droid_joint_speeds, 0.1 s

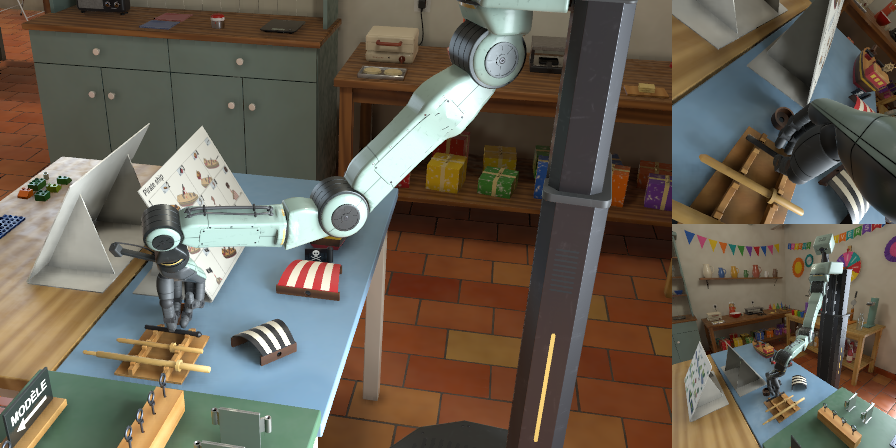R joints -33 39 57 -20 -106 114, 632 288 44, -2 25 -97, 9 -96 -26, 11, tips 21 44 146, 30 73 149, 8 74 148, -13 48 78. Torso joints 634. Base. Camera -81 1479 963, 26 -85 -45, -95 -30 1

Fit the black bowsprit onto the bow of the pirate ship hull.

[-0.02, 0.02, -0.11, 0.01, 0.08, 0.05, 0.80, 0.000, 0.000, 0.000, 0.000, 0.000, 0.000, 0.000, 0.000, 0.000, 0.000, 0.000, 0.000, 0.000, 0.000, 0.000, 0.00]
